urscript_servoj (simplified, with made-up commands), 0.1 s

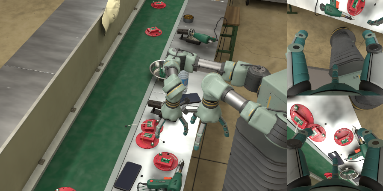R joints 93 54 -83 113 -131 128 124, 441 -289 152, -3 -7 -100, 35 93 -7, 125, tips 0 -70 147, 61 35 147, -61 35 147. L joints 120 3 -92 83 -98 115 -48, 436 -64 308, 0 0 -100, 0 -100 0, 142, tips 0 82 147, 71 -41 147, -71 -41 147. Torso joints 256. Camera 1230 785 1402, -40 -67 -63, -86 50 2
right: servoj([1.6254, 0.9366, -1.4459, 1.9743, -2.2887, 2.2396, 2.1691])
right: rq_move(31)
right: set_thumb([0.000, -0.070, 0.147])
right: set_index([0.061, 0.035, 0.147])
right: set_middle([-0.061, 0.035, 0.147])
left: servoj([2.0943, 0.0547, -1.6029, 1.4423, -1.7164, 1.9992, -0.8344])
left: rq_move(0)
left: set_thumb([0.000, 0.082, 0.147])
left: set_index([0.071, -0.041, 0.147])
left: set_middle([-0.071, -0.041, 0.147])
set_torso([0.256])

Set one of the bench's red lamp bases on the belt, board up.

right: servoj([1.5371, 0.7975, -1.4480, 1.8703, -2.3348, 2.1701, 2.2371])
right: rq_move(59)
right: set_thumb([0.000, -0.064, 0.147])
right: set_index([0.052, 0.030, 0.147])
right: set_middle([-0.052, 0.030, 0.147])
left: servoj([2.0967, 0.1069, -1.5955, 1.5158, -1.7123, 1.9966, -0.8113])
